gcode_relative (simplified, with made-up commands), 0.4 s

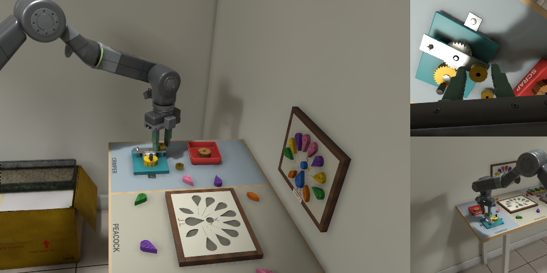R 633 362 57, 0 0 -100, 66 75 0, 37. Camera 771 -696 680, 0 88 -48, 99 5 10

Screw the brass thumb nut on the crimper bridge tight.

G91 G1 X-0.8 Y0.2 Z0.9 A0.1 B0.1 C49.8 S37.2
